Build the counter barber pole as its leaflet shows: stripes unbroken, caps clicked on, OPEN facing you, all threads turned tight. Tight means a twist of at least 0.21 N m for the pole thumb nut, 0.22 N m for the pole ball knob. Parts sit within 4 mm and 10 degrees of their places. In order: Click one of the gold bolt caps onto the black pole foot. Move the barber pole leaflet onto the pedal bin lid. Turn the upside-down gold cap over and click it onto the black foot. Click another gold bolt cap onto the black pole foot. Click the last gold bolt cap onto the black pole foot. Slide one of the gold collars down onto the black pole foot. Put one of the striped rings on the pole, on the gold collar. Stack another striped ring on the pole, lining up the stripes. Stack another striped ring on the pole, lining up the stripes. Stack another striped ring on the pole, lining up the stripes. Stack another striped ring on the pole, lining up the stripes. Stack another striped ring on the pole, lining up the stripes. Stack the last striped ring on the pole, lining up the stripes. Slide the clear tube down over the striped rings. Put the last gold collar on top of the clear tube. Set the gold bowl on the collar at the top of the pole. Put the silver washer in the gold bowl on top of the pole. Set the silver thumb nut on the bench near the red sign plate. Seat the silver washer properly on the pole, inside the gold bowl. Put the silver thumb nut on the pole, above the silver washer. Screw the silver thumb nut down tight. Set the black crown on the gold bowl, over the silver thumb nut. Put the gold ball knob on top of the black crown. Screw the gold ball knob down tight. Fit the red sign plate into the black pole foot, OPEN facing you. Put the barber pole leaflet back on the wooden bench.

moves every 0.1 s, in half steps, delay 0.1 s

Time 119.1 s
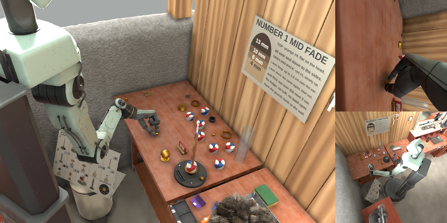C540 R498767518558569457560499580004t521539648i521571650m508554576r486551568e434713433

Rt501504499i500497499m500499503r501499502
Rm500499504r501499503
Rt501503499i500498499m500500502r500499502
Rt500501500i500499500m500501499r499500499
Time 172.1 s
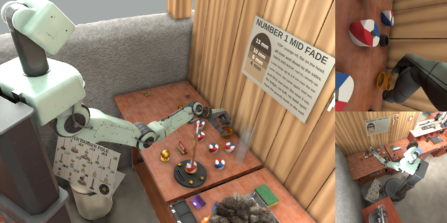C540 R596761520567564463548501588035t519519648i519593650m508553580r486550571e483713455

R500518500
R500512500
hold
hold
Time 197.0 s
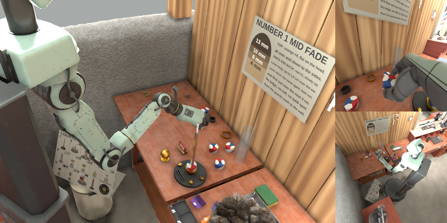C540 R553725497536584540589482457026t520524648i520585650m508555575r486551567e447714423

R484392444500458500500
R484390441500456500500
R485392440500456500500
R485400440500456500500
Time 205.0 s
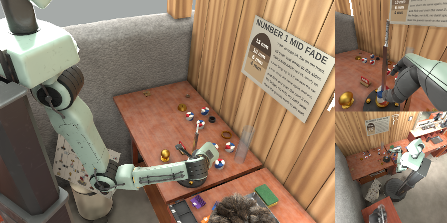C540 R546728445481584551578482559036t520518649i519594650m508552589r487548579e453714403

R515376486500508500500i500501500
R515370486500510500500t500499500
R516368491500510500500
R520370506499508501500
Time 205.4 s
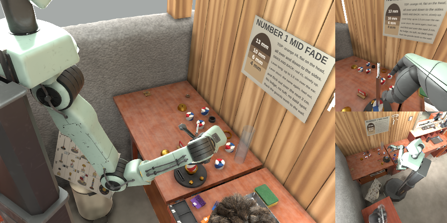C540 R550697442486584552583481553038t520517649i519595650m508552589r487548579e468709401

R522380526499508501500
R526414566500510500500
R528456603500508500500
R524502623499504499500
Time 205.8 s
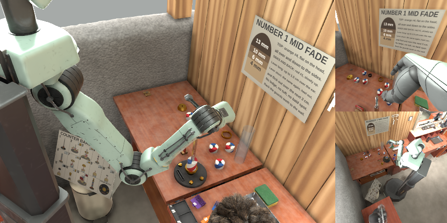C540 R555678455489585552586483547038t520517649i519595650m508552589r487548579e482702407

R521536625500504497500
R518556622
R517562618
R516566617500502497500
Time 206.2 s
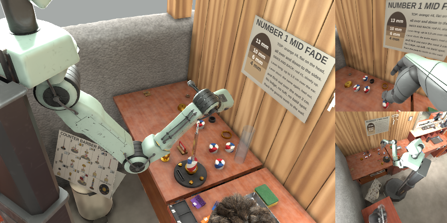C540 R560688482490585551587482546038t520517649i519595650m508552589r487548579e479703419

R517568618
R516568619499504499500
R514566618499506499500
R516568617500506497500
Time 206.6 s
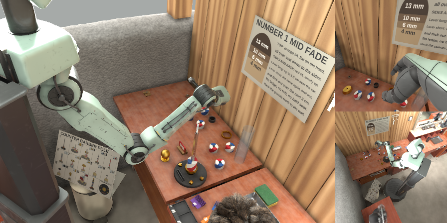C540 R563700505490586551588483545038t520517649i519595650m508552589r487548579e478702426

R516568617502508496500
R516568617500508497500
R516568617499510496500
R515564607499510496500
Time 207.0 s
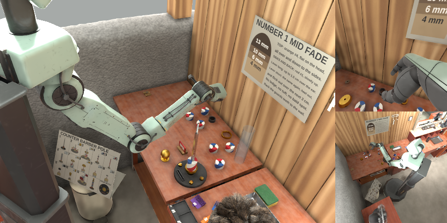C540 R568715534494586551590483540038t520517649i519595650m508552589r487548579e479697441

R511560597500510497500
R510552584500510497500
R507546572500508497500
R507536554500506497500
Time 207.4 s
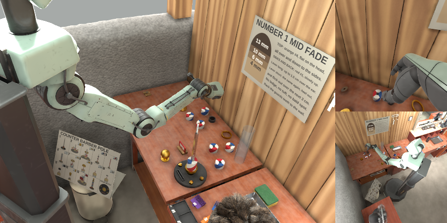C540 R570726554497586551592483535038t520517649i519595650m508552589r487548579e482688453

R504526534500506497500
R501516518
hold
hold
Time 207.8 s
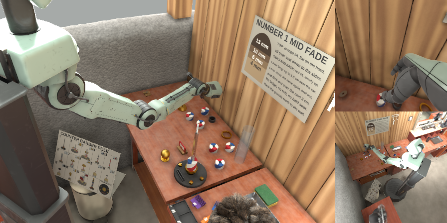C540 R571729559499586551593482533038t520517649i519595650m508552589r487548579e483685457

hold
hold
R500502500
R500502500
R500510500e501506501
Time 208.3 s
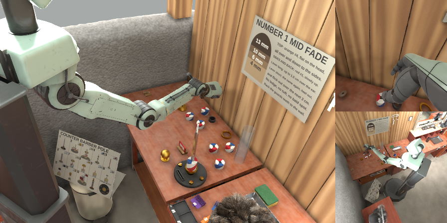C540 R571730559499586551593481533038t520517649i519595650m508552589r487548579e483685457

R500524500e501522501
R500538500e500536500
R500550500e500540500
R500548500e500540500
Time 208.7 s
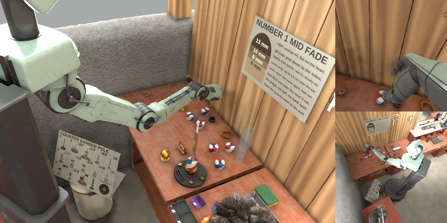C540 R571735559499586551593481533038t520517649i519595650m508552589r487548579e483689457

R500544500e500540500
R500538500e500540500
R500536500e500540500
R500538500e500540500
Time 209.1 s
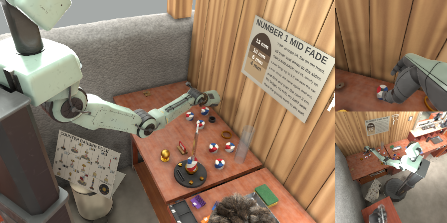C540 R571745559499586551593482533038t520517649i519595650m508552589r487548579e483698457

R500540500e500540500
R500540500e500540500
R500534500e500540500
R500522500e500536500
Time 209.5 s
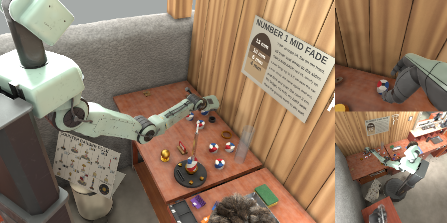C540 R571754559499586551593481533038t520517649i519595650m508552589r487548579e483707457

hold
hold
hold
hold
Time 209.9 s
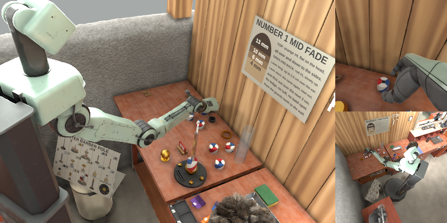C540 R571756559499586551593481533038t520517649i519595650m508552589r487548579e483711457

hold
R501508516
R503516530
R506528533499500499500
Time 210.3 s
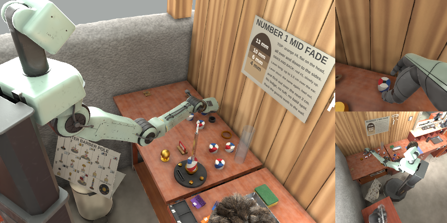C540 R571758561499586551593482533038t520517649i519595650m508552589r487548579e484710458

R505536526
R501532513
R500522503
R500512500
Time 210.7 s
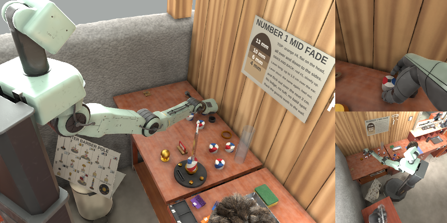C540 R572765566500586550593481533038t520517649i519595650m508552589r487548579e488701464

hold
hold
Rt499502500i500498500
R499506499t499505500i500495500
hold
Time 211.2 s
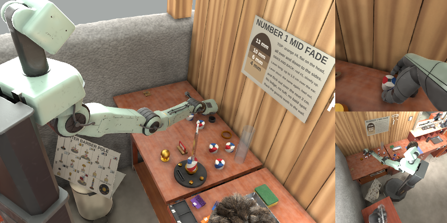C540 R572765566500586550593481533037t520517649i519594650m508552589r487548579e488701464

Rt499505500i500495500
Rt499504500i500495500
Rt499504500
Rt499504500i500496500
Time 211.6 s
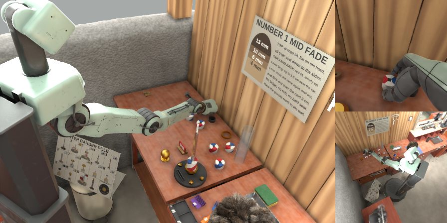C540 R572765566500586550593481533029t520522649i520588650m508552589r487548579e488701464

Rt499505500i500496500
Rt499501500i499500500
Rt499504499i500496499
Rt500508498i501492498m500500497r500500497
Rt500510498i502490498m500500496r500500496
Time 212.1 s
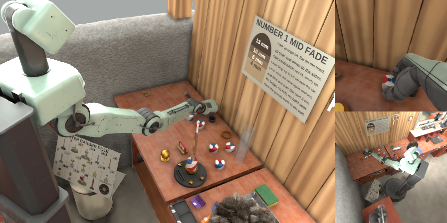C540 R572765566500586550593481533027t520524649i519587650m508552589r487548579e488701464

Ri501491499m500500496
Rt499510499i501491499m500500496r500500497
R500500500m500500496r500500497
R500496500m500500496r500500497
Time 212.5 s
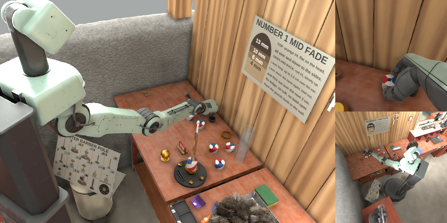C540 R572765566500586550593481533025t521525649i520586650m508552583r487548575e488701464

R500488500m500500496r500501497
R501478501500500500500m500500496r500501497
R501472501
R500472500t502510498m500501498r500501497
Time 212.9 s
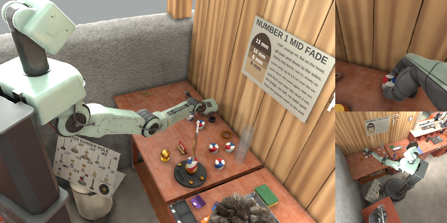C540 R572763566500587550593482533025t519525649i520586650m508552579r487549571e487702464

R499476499
R500486500m500502498r500501498
hold
R500500500r500502499
